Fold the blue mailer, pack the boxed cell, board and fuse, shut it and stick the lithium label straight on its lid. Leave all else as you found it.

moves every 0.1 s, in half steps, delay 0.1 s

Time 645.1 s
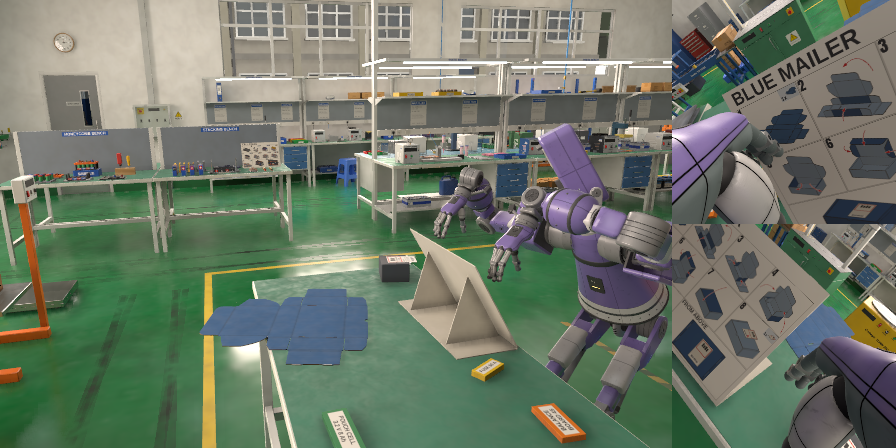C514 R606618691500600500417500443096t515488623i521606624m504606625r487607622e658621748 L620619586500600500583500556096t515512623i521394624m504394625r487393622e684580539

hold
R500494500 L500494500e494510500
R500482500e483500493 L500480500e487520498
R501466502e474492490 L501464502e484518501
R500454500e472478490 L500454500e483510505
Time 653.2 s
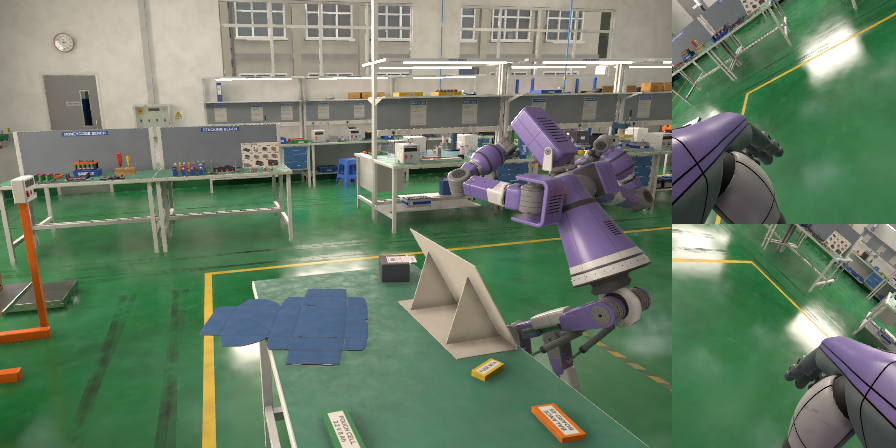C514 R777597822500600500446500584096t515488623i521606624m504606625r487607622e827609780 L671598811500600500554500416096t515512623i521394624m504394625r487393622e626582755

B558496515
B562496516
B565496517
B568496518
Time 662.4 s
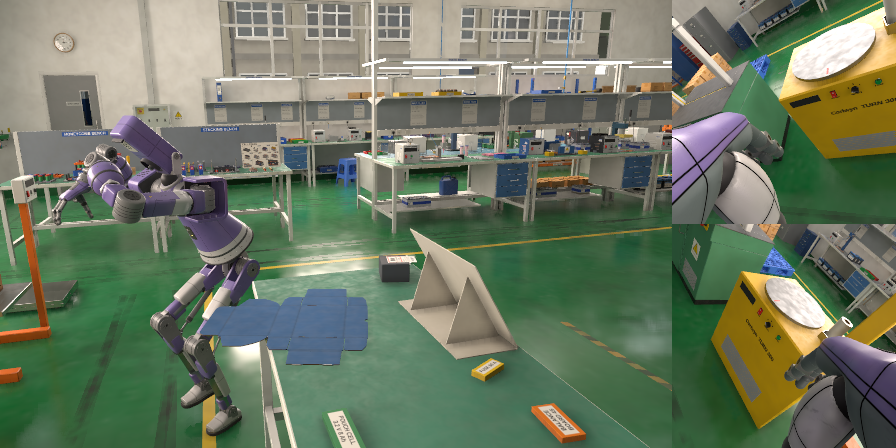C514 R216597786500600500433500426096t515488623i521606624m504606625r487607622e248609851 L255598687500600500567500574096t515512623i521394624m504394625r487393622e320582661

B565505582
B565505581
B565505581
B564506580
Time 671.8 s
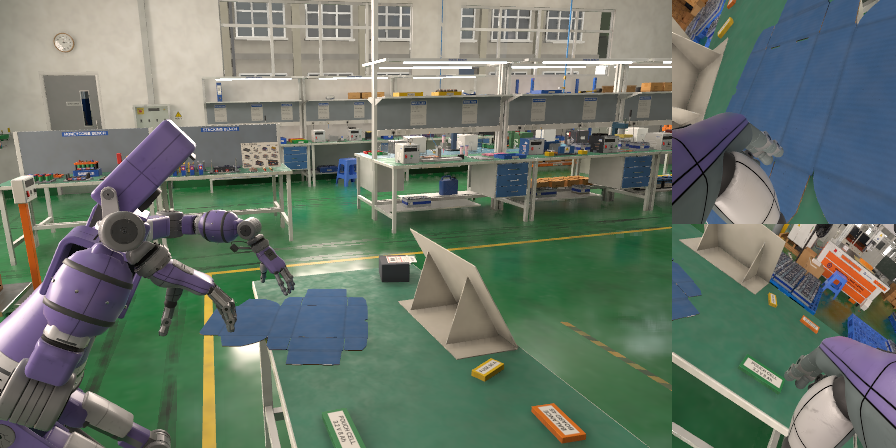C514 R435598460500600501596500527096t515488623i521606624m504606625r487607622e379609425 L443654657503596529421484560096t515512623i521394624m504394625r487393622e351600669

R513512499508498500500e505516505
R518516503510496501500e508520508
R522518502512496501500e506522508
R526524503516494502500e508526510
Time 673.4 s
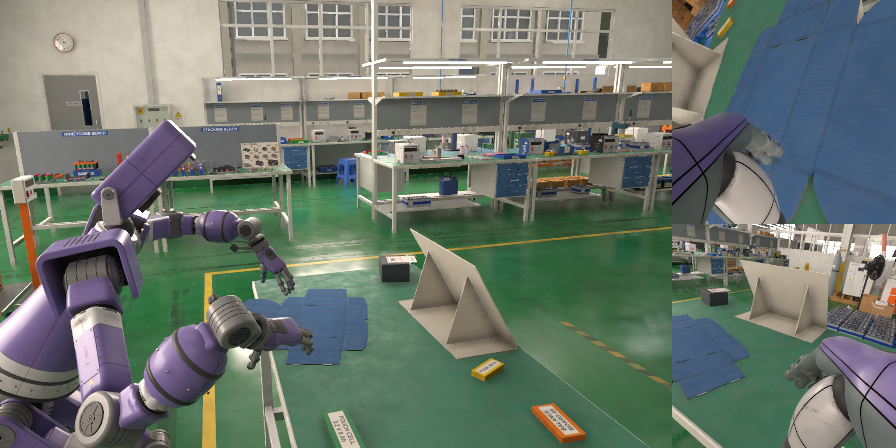C514 R469627488485586549584484553096t515488623i521606624m504606625r487607622e398635443 L443654657503596529421484560096t515512623i521394624m504394625r487393622e351600669

R557540624514476495500e562518563
R551536632510474494500e561512565
R544532643505474491500e562504567
R534526646501474488500e560496568
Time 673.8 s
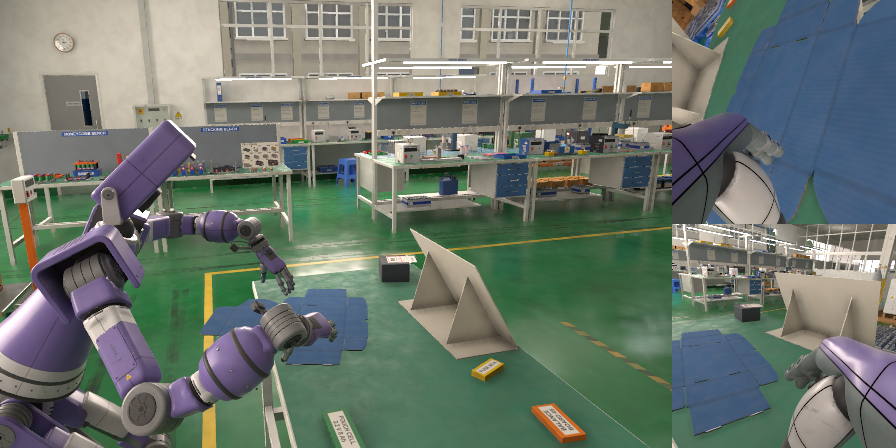C514 R481635515478582552571477566096t515488623i521606624m504606625r487607622e412638457 L443654657503596529421484560096t515512623i521394624m504394625r487393622e351600669

R526522648497472487500e559486570
R518518646494474484500e558478568
R512518646491472481500e558472570
R505516634487474480500e552466566
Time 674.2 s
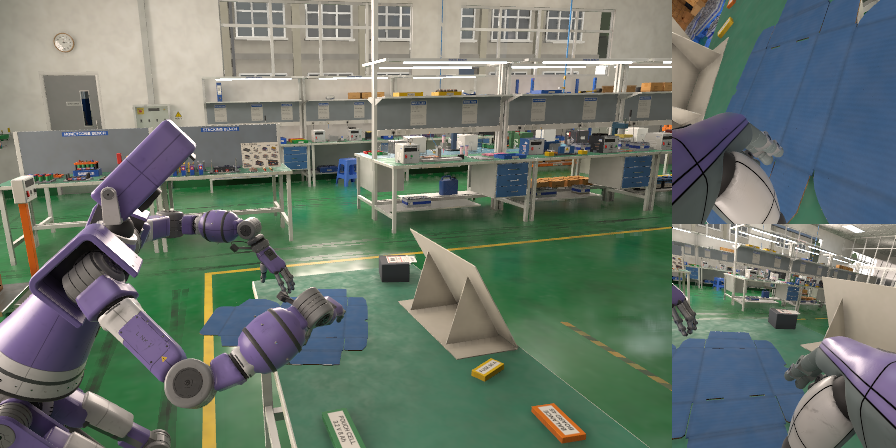C514 R486640548476586544553473581096t515488623i521606624m504606625r487607622e426635472 L443654657503596529421484560096t515512623i521394624m504394625r487393622e351600669

R501516623485476477500e547462565
R500516614483476472500e543456564
R501514602481476472500e537452562
R503512588479478469500e534448557
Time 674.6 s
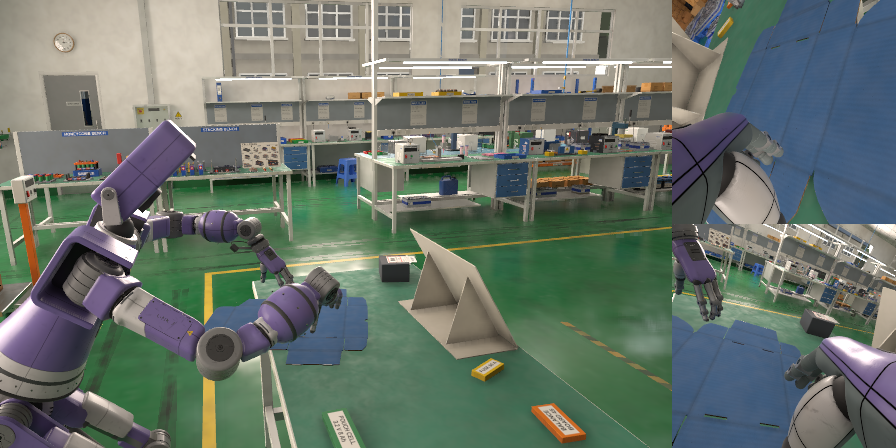C514 R487644573485595529531477592096t515488623i521606624m504606625r487607622e436627487 L443654657503596529421484560096t515512623i521394624m504394625r487393622e351600669

R505512574479480469500e527450553
R508510560479482469500e522450548
R514508547480484468500e517450542
R520506539478486467500e514450541
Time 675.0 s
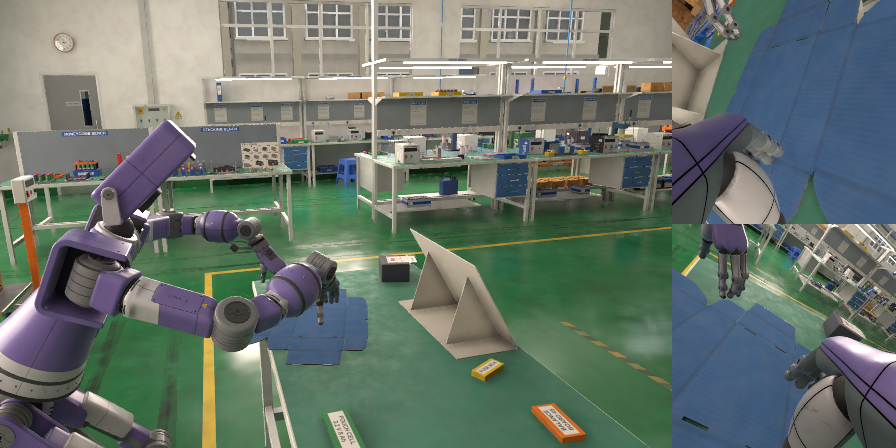C514 R489647588504599512513488598096t515488623i521606624m504606625r487607622e443615499 L443654657503596529421484560096t515512623i521394624m504394625r487393622e351600669

R523500529479488469500e511454536
R523498521481488472500e508458531
R525494515483490472500e505460526
R524492511486492475500e502466521
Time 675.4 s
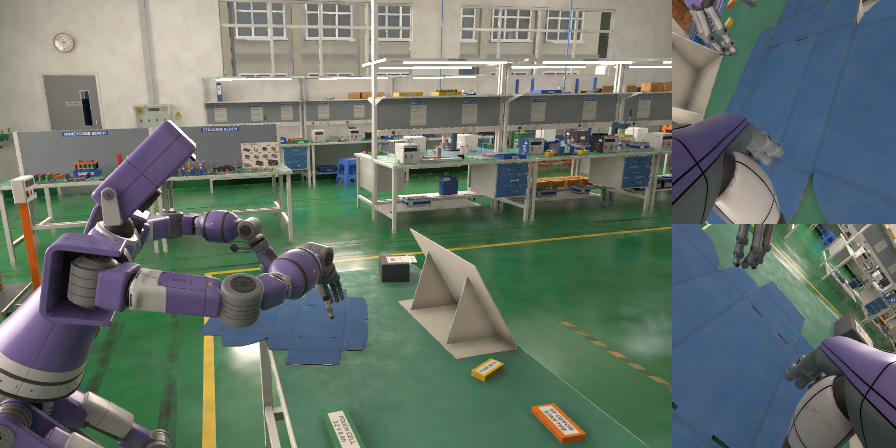C514 R495647593526597498502502600096t515488623i521606624m504606625r487607622e445605508 L443654657503596529421484560096t515512623i521394624m504394625r487393622e351600669

R523492506487492478500e503470519
R521490506488494482500e500474516
R518490503491496487500e499480512
R512492501494498490500e500482506
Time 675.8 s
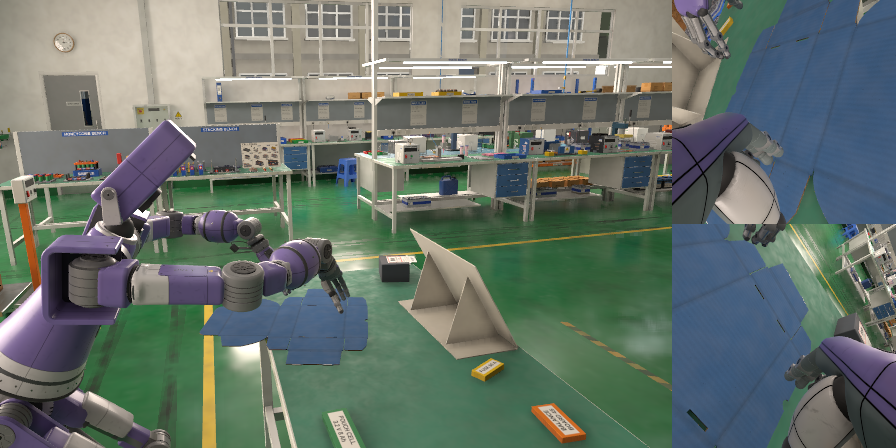C514 R501645594541591490498512599096t515488623i521606624m504606625r487607622e446598512 L443654657503596529421484560096t515512623i521394624m504394625r487393622e351600669

R508496500496498493500e500494506
Re499498502
hold
hold
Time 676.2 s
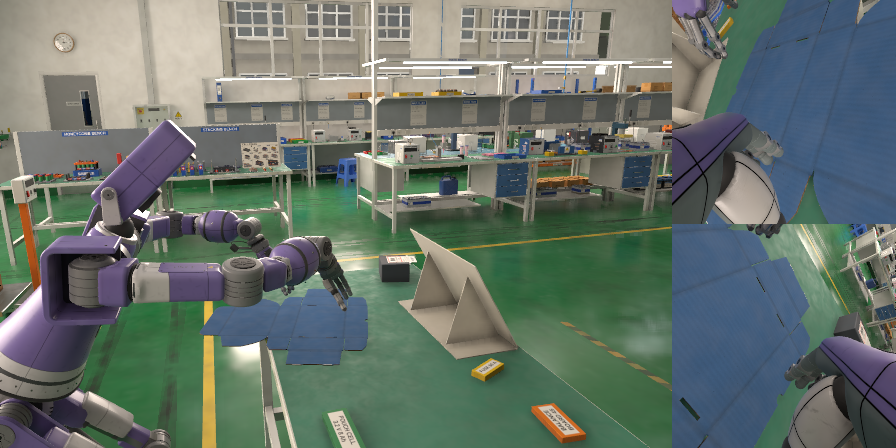C514 R503644594545589488497514599096t515488623i521606624m504606625r487607622e446596514 L443654657503596529421484560096t515512623i521394624m504394625r487393622e351600669

R500504500 L500502500
R500532500 L500512500
R500562500 L500526500
R500578500 L500532500
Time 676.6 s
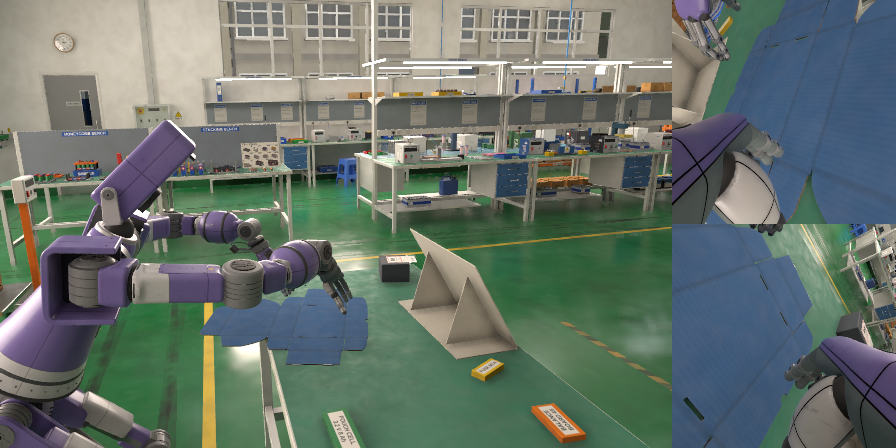C514 R503649594544589489497514599096t515488623i521606624m504606625r487607622e446597514 L443656657503596529421485560096t515512623i521394624m504394625r487393622e351600669

R500574500 L500532500
R500556500 L500528500e504502499
R500536500 L500528500
R500528500 L500526500
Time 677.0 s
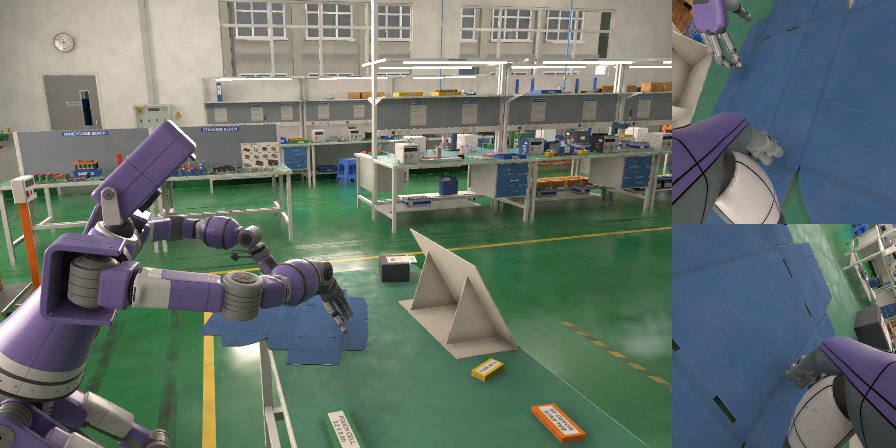C514 R503663594544589489497514599096t515488623i521606624m504606625r487607622e444605515 L443663657503596529421484560096t515512623i521394624m504394625r487393622e352602669

R500526500 L500526500
R500516500 L500516500
R501514498
R502512501i503500500
